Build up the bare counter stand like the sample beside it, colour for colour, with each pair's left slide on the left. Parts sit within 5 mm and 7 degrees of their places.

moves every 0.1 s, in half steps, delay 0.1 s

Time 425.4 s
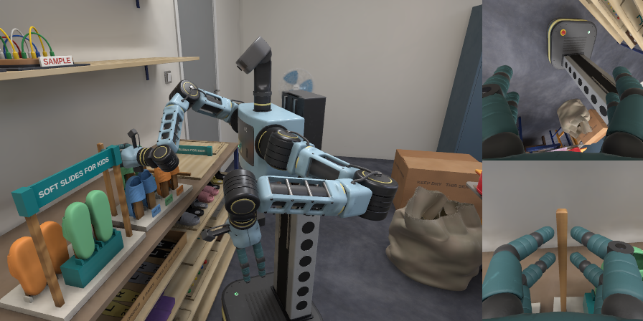C522 R390583473405505531531500595018t519483631i519517631m481517631r481483631e446542522 L502615391502592539467464587112t519566631i519434631m481434631r481566631e573578393

hold
hold
hold
hold
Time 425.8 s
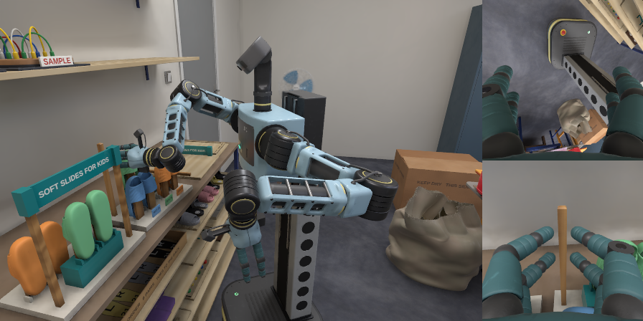C522 R394583472405505532532500595019t519482631i519517631m481517631r481483631e447542521 L502615391502592539467464587112t519566631i519434631m481434631r481566631e573578393

R532492501499500494500t500499500i500501500m500501500r500499500
R564482501497500486500
R588474520493500474500e513454523
R593470545491500466500m500501500e521426546
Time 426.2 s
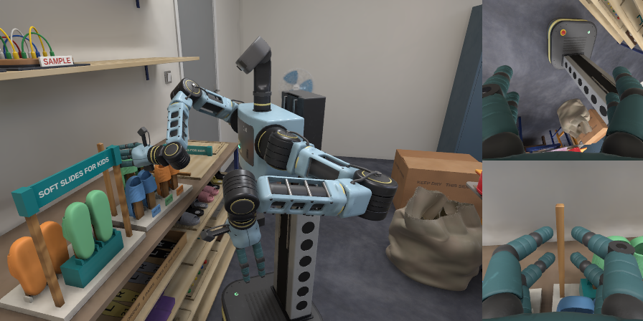C522 R400581471406510531531500595020t519482631i519518631m481518631r481482631e448540521 L502615391502592539467464587112t519566631i519434631m481434631r481566631e573578393

R580472575489502458500e528406571
R559478595488502454500e533400594
R537486612489502451500e524414619
R520492624489500451500e505442641
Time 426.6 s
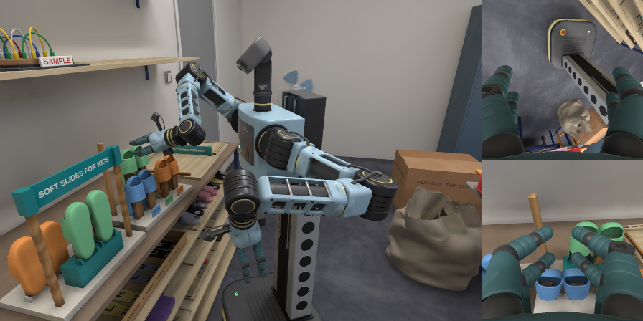C522 R412578485411536529530498595020t519481631i519518631m481519631r481482631e452523537 L502615391502592539467464587112t519566631i519434631m481434631r481566631e573578393

R506498631488500449500e488472662
R494504635486500450500
R485510638486500450500
R479514640487500452500
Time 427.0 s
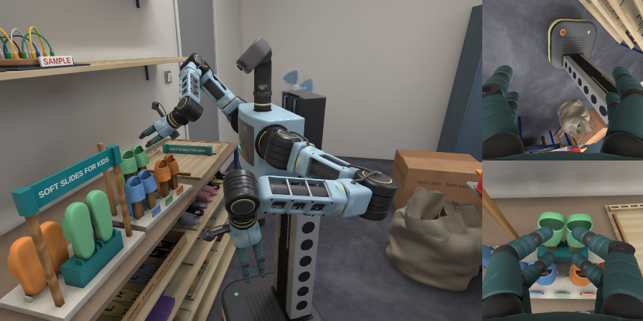C522 R412579506425561525529496596020t519481631i519518631m481519631r481482631e450520565 L502615391502592539467464587112t519566631i519434631m481434631r481566631e573578393

R472520641488500454500
R468524641488498454500
R462530639488498454500
R457536638488498457500
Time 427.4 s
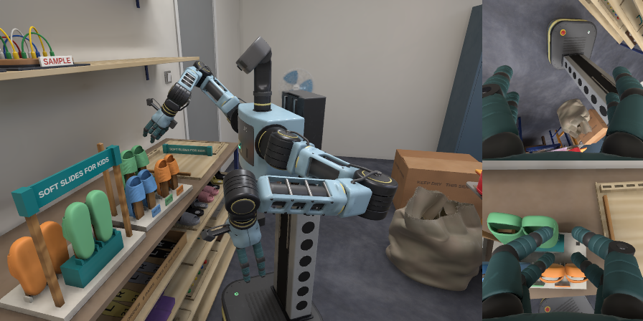C522 R407583529443580519526496596020t519481631i519518631m481519631r481482631e451532594 L502615391502592539467464587112t519566631i519434631m481434631r481566631e573578393

R452542633489498458500
R449546631489498458500
R447552627490498460500
R443558625490498462500
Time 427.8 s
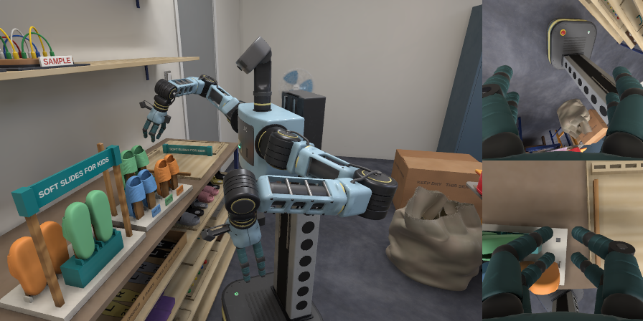C522 R399590550464593512523496597020t519481631i519518631m481519631r481482631e456547610 L502615392502592539467464587112t519566631i519434631m481434631r481566631e573578393

R440564620490498465500
R437570614491498466500
R436580608491498466500
R434586600492498468500
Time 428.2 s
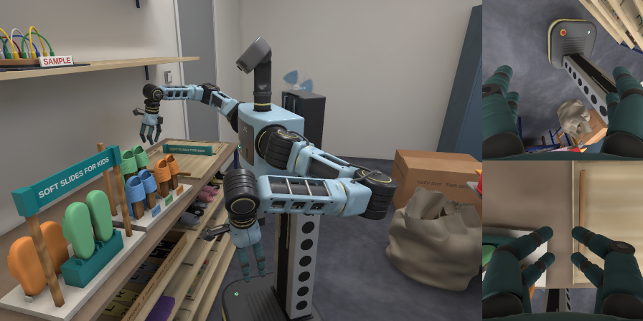C522 R389601568485599506521498598020t519481631i519518631m481519631r481482631e457555613 L502615392502592539467464587112t519566631i519434631m481434631r481566631e573578393

R432594588492498473500e465524478
R430602577492498477500
R432610563494498481500
R437614551496498484500
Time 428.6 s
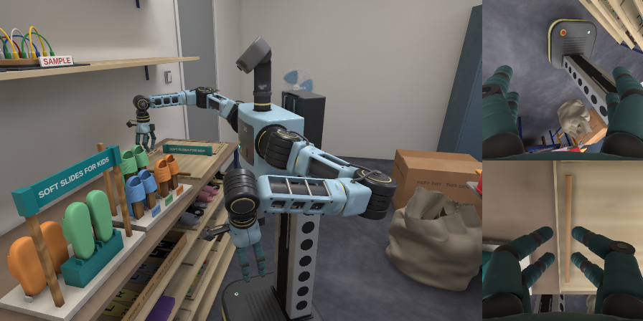C522 R378618581501600500520500598020t519481631i519518631m481519631r481482631e449559608 L502615392502592539467464587112t519566631i519434631m481434631r481566631e573578393

R452604533497498490500
R469590519
R485558510500500500500
hold
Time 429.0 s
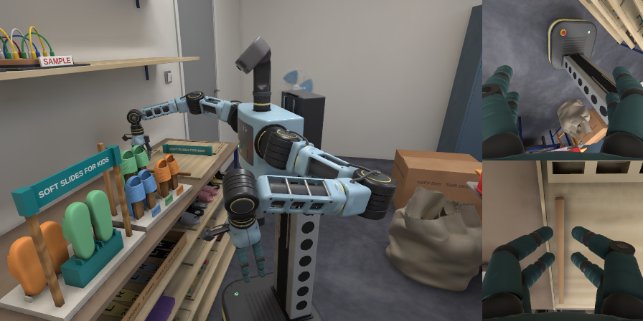C522 R371633585506600498519500598020t519481631i519518631m481519631r481482631e442563601 L502615392502592539467464587112t519566631i519434631m481434631r481566631e573578393

hold
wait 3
R503500501
R502500499
hold
